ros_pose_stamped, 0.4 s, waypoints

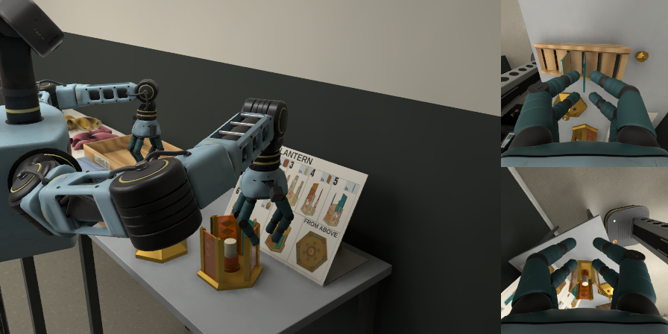R 427 -291 271, 0 0 -100, -98 18 0, 22, tips 18 -19 131, 19 20 131, -19 19 131, -19 -19 131. L 375 429 186, -10 -3 -99, 96 26 -11, 13, tips 18 15 131, 19 -14 131, -19 -15 131, -19 15 131. Base. Camera 61 -1004 704, 40 84 -35, 90 -43 1
right_pose: {position: {x: 0.4270, y: -0.2913, z: 0.2709}, orientation: {x: -0.639, y: 0.769, z: -0.002, w: 0.000}}
right_gripper: {position: 0.0224}
right_thumb: {thumb_x: 0.0184, thumb_y: -0.0190, thumb_z: 0.1312}
right_index: {index_x: 0.0186, index_y: 0.0196, index_z: 0.1311}
right_middle: {middle_x: -0.0186, middle_y: 0.0194, middle_z: 0.1309}
right_ring: {ring_x: -0.0186, ring_y: -0.0192, ring_z: 0.1310}
left_pose: {position: {x: 0.3753, y: 0.4290, z: 0.1862}, orientation: {x: -0.607, y: -0.793, z: 0.043, w: 0.031}}
left_gripper: {position: 0.0132}
left_thumb: {thumb_x: 0.0183, thumb_y: 0.0150, thumb_z: 0.1308}
left_index: {index_x: 0.0186, index_y: -0.0144, index_z: 0.1307}
left_middle: {middle_x: -0.0186, middle_y: -0.0146, middle_z: 0.1307}
left_ring: {ring_x: -0.0186, ring_y: 0.0147, ring_z: 0.1309}
base: {forward: 0.0000, left: 0.0000, turn_left: 0.000}

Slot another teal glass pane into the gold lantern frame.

right_pose: {position: {x: 0.4269, y: -0.2914, z: 0.2710}, orientation: {x: -0.639, y: 0.769, z: -0.002, w: 0.001}}
right_gripper: {position: 0.0223}
right_thumb: {thumb_x: 0.0181, thumb_y: -0.0195, thumb_z: 0.1309}
right_index: {index_x: 0.0186, index_y: 0.0198, index_z: 0.1312}
right_middle: {middle_x: -0.0186, middle_y: 0.0193, middle_z: 0.1309}
right_ring: {ring_x: -0.0186, ring_y: -0.0201, ring_z: 0.1313}
left_pose: {position: {x: 0.3715, y: 0.4270, z: 0.1551}, orientation: {x: -0.610, y: -0.790, z: 0.044, w: 0.032}}
left_gripper: {position: 0.0131}
left_thumb: {thumb_x: 0.0182, thumb_y: 0.0150, thumb_z: 0.1308}
left_index: {index_x: 0.0186, index_y: -0.0145, index_z: 0.1306}
left_middle: {middle_x: -0.0186, middle_y: -0.0149, middle_z: 0.1308}
left_ring: {ring_x: -0.0186, ring_y: 0.0141, ring_z: 0.1308}
base: {forward: 0.0001, left: -0.0001, turn_left: 0.000}
